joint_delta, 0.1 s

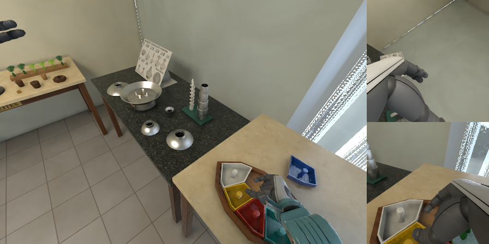R joints -9 20 -21 133 -8 -67 79, 402 -156 101, 35 49 -80, 82 -57 2, 22, tips 15 21 124, 15 72 125, 7 44 73. L joints -1 43 62 131 94 -61 88, 365 400 529, 54 -83 17, -84 -53 9, 96, tips 15 12 123, 21 -106 124, 4 -106 125. Torso joints 388. Base. Camera 124 17 609, 71 15 -69, 20 -98 0

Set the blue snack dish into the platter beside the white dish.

R503450506492414456548500t500500500i500500500m500500500 L500500500500500500499500
